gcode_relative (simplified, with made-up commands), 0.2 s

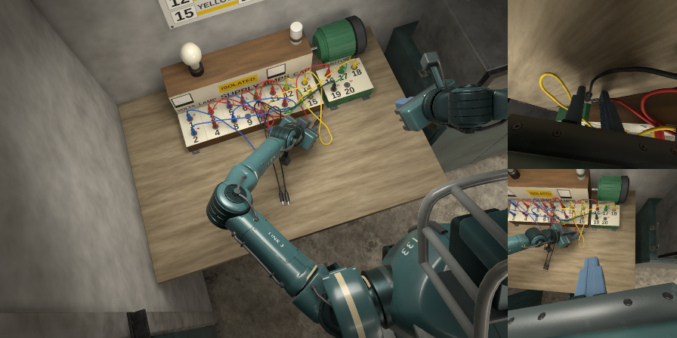R 400 -41 1260, 53 8 -84, 26 -96 8, 0. L 573 84 881, 34 -54 -77, 84 54 -1, 22. Base. Camera 80 329 2051, 34 -3 -94, -30 -95 -8

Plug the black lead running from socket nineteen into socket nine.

T2 G91 G1 X9.6 Y-15.4 Z-5.2
